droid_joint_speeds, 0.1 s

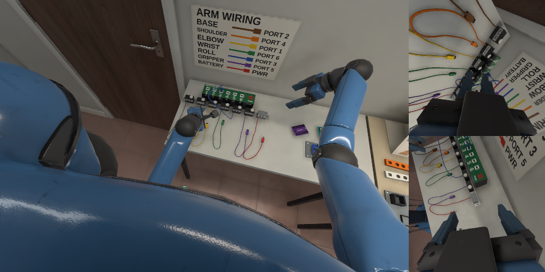R joints 3 46 58 34 -101 -83, 688 -124 198, 3 54 -84, 100 -5 0, 94. L joints -3 -14 119 -7 -57 123, 511 215 114, 75 6 -66, 57 46 69, 23. Torso joints 732. Camera 88 25 817, 41 17 -90, 39 -92 0

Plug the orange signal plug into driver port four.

[0.00, 0.01, -0.01, 0.00, 0.01, 0.00, 0.00, 0.51, -0.18, -0.44, 0.64, 0.95, 1.29, 0.76, 0.000]
